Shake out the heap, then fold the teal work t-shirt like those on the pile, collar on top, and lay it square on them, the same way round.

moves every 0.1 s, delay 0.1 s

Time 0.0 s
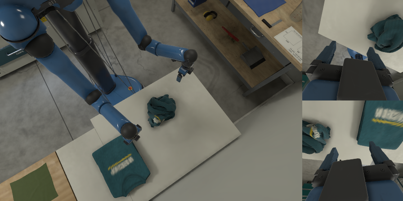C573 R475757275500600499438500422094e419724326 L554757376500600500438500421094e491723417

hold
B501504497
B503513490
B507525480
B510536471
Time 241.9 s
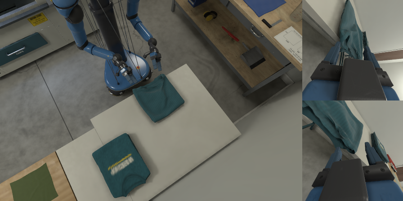C573 R468799381556522420474413458070e363786460 L514798409518517403458412477070e460784532

R500505501490501514500 L498505501497498517500
R500505501490501513500 L499506501497498517500
R500506501489500513500 L499506501497498517500
R500507501489500514500 L499507500497498517500
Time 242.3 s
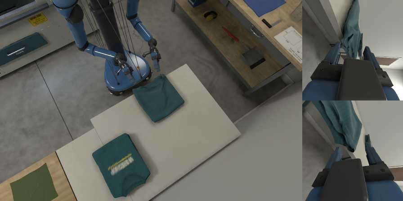C573 R468801381550520416493404473070e364787458 L514801409517517403484403480070e460784532

R499506501491501513500 L499507500497498515500
R499505500493501509500 L500506500498499512500
R500504500495500506500 L500504500499499508500
hold
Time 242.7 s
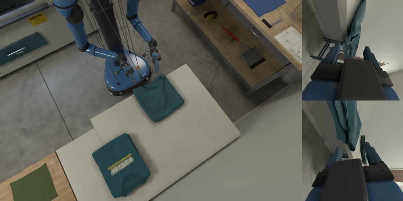C573 R468804381547517413508401485070e365787457 L514804409516517403503401483070e460784532

hold
hold
R500500500500500500524 L500501499500498500524
R500501499500499500500 L499502498500496500500
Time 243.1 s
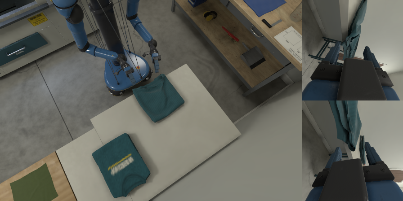C573 R468804381547517413508401485070e365787457 L514804409517517403503402483070e460784532

R500502499 L498502498500493500500
R500503499500499500500 L498502498500491500500
L499501498500493500500
R500501500500499500500 L499501498500495500500
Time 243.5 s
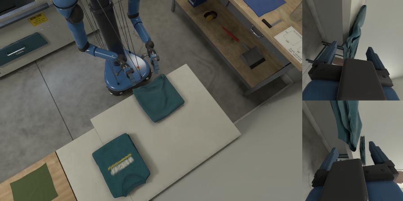C573 R468805381548517414508401485094e365787457 L513805408527517405505402483094e463784535

R500500499 L499501498500496500500
R500500499 L499501499500497500500
R500500499500499500500 L499500499500497500500
L499501499500496500500
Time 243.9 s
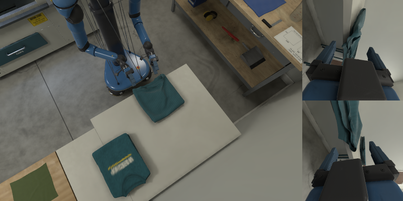C573 R468805380549517415509401485094e365787458 L513805407532517407506402484094e465784536

R500501499 L499501498500496500500
L500500498500496500500
R501500499500499500500 L500500499500496500500
R501500499 L499500499500496500500
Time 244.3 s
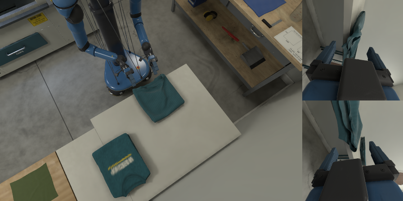C573 R468805380550517415509401485094e365787458 L512806406538517409507402484094e468784536

R501500497 L499500496500495500500
R502500494500499500500 L500500494500493500500
R506500488 L503499489500495500500
R510500483 L508498484
